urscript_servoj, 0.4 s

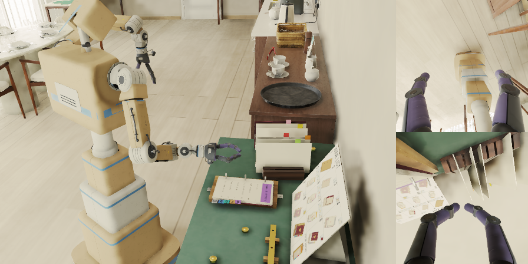R joints -19 21 -13 92 67 -9 -44, 317 -583 125, 61 -79 -5, 76 55 35, 8, tips 0 -12 146, 0 12 147. L joints 116 8 -103 88 -82 25 -101, 394 111 304, 0 0 -100, 0 -100 0, 126, tips 0 75 146, 0 -74 147. Torso joints 584. Base. Camera -790 -1430 1007, 63 61 -48, 68 -73 -6
servoj([-0.3332, 0.3614, -0.2297, 1.6100, 1.1720, -0.1496, -0.7621]) # right
rq_move(239) # right
set_thumb([0.000, -0.012, 0.146]) # right
set_index([0.000, 0.012, 0.147]) # right
servoj([2.0229, 0.1345, -1.7967, 1.5379, -1.4244, 0.4449, -1.7556]) # left
rq_move(0) # left
set_thumb([0.000, 0.075, 0.146]) # left
set_index([0.000, -0.074, 0.147]) # left
set_torso([0.584])
set_base([0.000, 0.000, 0.0000])

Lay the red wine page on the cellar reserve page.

servoj([-0.0389, 0.3285, -0.3183, 1.3559, 1.1437, -0.2446, -1.0875]) # right
rq_move(240) # right
set_thumb([0.000, -0.013, 0.146]) # right
servoj([2.0232, 0.1358, -1.7946, 1.5427, -1.4249, 0.4443, -1.7520]) # left
set_base([0.000, 0.000, 0.0001])
